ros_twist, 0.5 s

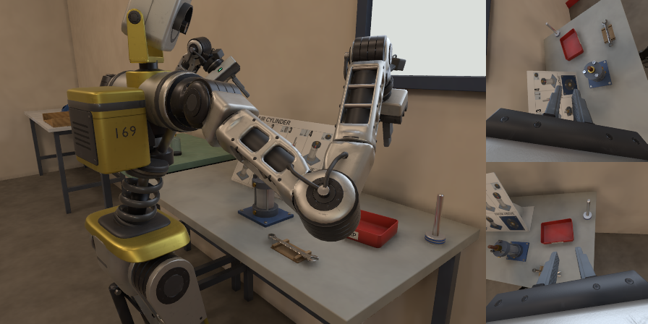R 349 -402 315, 56 17 -81, 20 -98 -6, 32. L 403 85 373, 34 -58 -74, -69 37 -61, 21. Base. Camera -364 -765 473, 64 72 -26, 74 -67 -2

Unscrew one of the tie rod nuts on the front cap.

right_twist: {linear: {x: 0.018, y: 0.034, z: -0.151}, angular: {x: -0.03, y: 0.32, z: -0.82}}
right_gripper: {position: 0.032}
left_twist: {linear: {x: -0.010, y: -0.042, z: -0.108}, angular: {x: 0.73, y: -0.42, z: -1.04}}
left_gripper: {position: 0.021}
cmd_vel: {linear: {x: 0.000, y: 0.000}, angular: {z: 0.000}}
